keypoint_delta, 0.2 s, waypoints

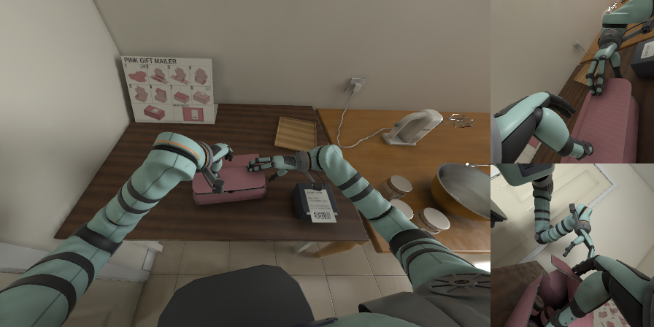R 63 434 290, -68 73 -3, -73 -69 -3, 81, tips 13 -11 103, 18 88 104, 4 90 105. L -52 383 280, 5 99 12, -42 13 -90, 54, tips 13 -6 105, 18 -73 106, 4 -73 106. Base. Head -11 43. Camera 580, 2 79 61, 100 -3 0

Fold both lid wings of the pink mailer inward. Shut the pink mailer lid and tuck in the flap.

R499488509503500500501502501t500500500i500501500m499495501 L518509504500499491493501503t500500500i500500499m500500500 B500500500 E500500
